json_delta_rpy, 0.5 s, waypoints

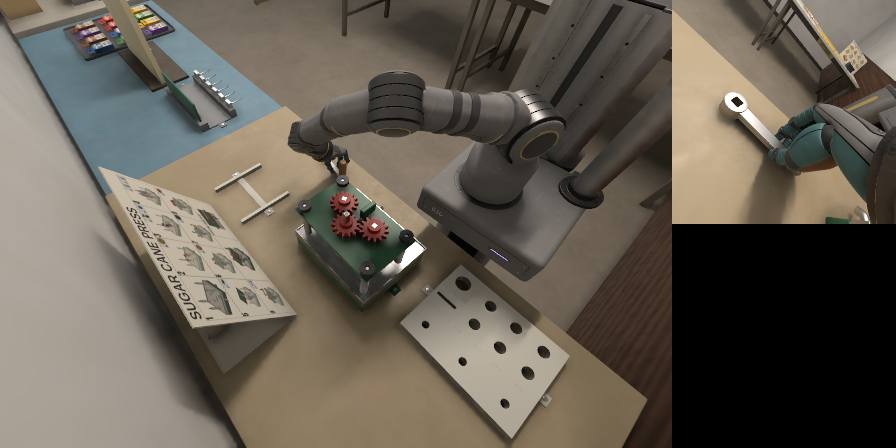R 168 -387 19, -1 0 -100, -99 16 1, 11, tips 13 28 105, 18 51 106, 3 51 105. Base. Camera 632 90 718, -38 -40 -83, -71 70 -1

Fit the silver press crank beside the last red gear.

{"arm": {"position": {"x": 23.5, "y": 9.9, "z": 90.7}, "rotation": {"roll": 0.0, "pitch": -0.1, "yaw": 18.2}, "grip": 0.00, "thumb": {"thumb_x": 2.0, "thumb_y": 19.9, "thumb_z": -7.6}, "index": {"index_x": -0.9, "index_y": -10.6, "index_z": -3.3}, "middle": {"middle_x": 0.6, "middle_y": -6.0, "middle_z": -2.1}}, "base": {"forward": 0.0, "left": 0.2, "turn_left": 0.0}}
